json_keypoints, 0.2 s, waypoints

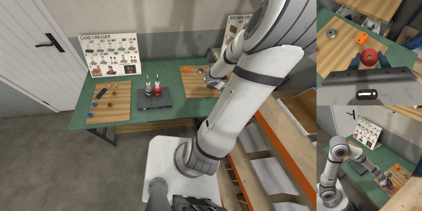R 531 -184 97, 47 -45 -76, -69 -73 1, 52. Base. Camera -8 156 646, 53 5 -85, 9 -100 0
{"arm": {"points": [475.5, -130.9, 189.0, 556.3, -158.1, 97.1, 506.6, -210.7, 97.5]}, "base": [0.0, 0.0, 0.000]}

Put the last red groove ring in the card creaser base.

{"arm": {"points": [461.6, -91.6, 218.6, 542.0, -113.0, 126.7, 504.8, -163.2, 127.1]}, "base": [-0.6, 0.0, 0.000]}
